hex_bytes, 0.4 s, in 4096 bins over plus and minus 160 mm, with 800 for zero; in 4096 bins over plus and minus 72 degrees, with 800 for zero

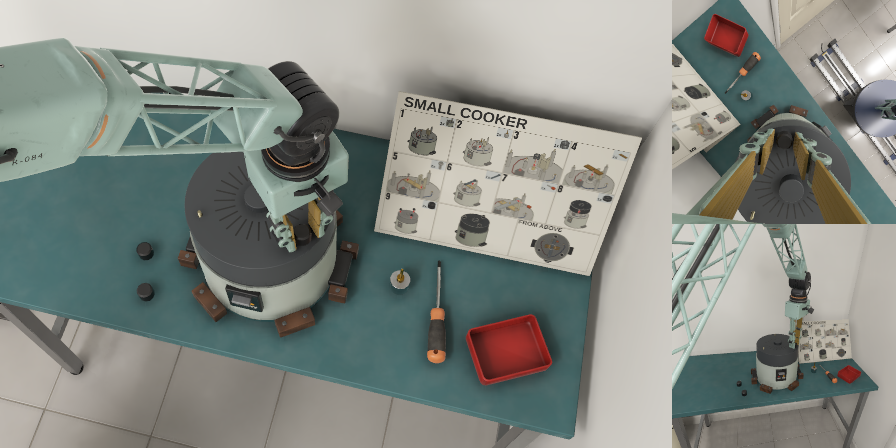R -50 1127 538, 0 100 0, -86 0 -50, 39. Base. Camera 2141, 0 90 44, 100 0 0

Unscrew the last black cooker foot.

800800800800800800FFE800800800
